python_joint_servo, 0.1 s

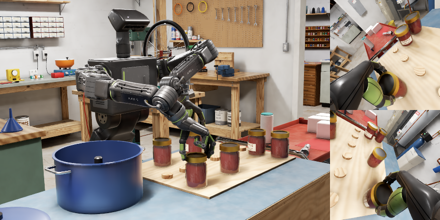R joints 91 33 -99 43 128 -65 -61, 647 -246 993, 0 0 -100, 46 89 0, 66, tips 14 8 125, 24 88 126, 6 89 125, -10 42 56, -22 42 51. L joints 110 -1 -114 94 103 -102 170, 409 27 994, 0 0 -100, -13 -99 0, 66, tips 16 -9 124, 24 -89 125, 7 -89 125, -10 -42 56, -22 -42 51. Torso joints 449. Base. Camera 1518 -1282 1383, -69 71 -17, 72 69 -3
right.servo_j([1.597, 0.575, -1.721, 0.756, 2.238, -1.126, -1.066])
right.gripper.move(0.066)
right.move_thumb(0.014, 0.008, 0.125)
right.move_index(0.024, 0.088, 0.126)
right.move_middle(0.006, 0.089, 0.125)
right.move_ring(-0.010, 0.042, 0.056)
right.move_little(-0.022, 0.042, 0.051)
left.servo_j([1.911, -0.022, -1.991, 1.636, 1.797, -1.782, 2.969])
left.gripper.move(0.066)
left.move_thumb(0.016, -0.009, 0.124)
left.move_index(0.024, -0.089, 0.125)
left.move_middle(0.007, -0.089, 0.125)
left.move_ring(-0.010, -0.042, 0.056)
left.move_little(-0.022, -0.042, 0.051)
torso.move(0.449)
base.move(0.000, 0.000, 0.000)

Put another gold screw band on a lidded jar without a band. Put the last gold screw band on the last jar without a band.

right.servo_j([1.671, 0.677, -1.838, 1.025, 2.099, -0.877, -0.630])
right.gripper.move(0.051)
right.move_thumb(0.016, 0.018, 0.124)
right.move_index(0.023, 0.084, 0.126)
right.move_middle(0.006, 0.083, 0.125)
right.move_ring(-0.010, 0.043, 0.056)
left.servo_j([1.954, 0.007, -2.000, 1.772, 1.670, -1.711, 2.799])
left.gripper.move(0.051)
left.move_thumb(0.015, -0.019, 0.124)
left.move_index(0.024, -0.084, 0.126)
left.move_middle(0.007, -0.084, 0.124)
left.move_ring(-0.010, -0.041, 0.057)
left.move_little(-0.021, -0.041, 0.052)
torso.move(0.446)
